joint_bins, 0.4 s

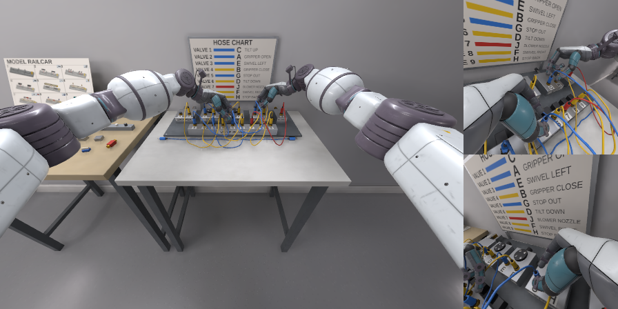R joints 121 23 -82 32 127 -60 -3, 1050 -143 940, -22 65 -73, 96 26 -5, 11, tips 22 35 154, 23 79 155, 9 54 92. L joints 121 30 -86 64 120 -52 19, 937 7 935, -35 -61 -71, -92 37 14, 11, tips 23 -36 153, 23 -79 155, 9 -54 92. Torso joints 312. Base. Head 0 40. Camera 255 0 1271, 77 0 -64, 0 -100 0

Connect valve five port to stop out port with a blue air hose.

141 147 127 155 119 126 142 21 127 129 128 128 128 128 128 128 128 139 127 130 114 136 112 122 21 128 128 128 128 128 128 128 128 128 128 128 128 128 128 128
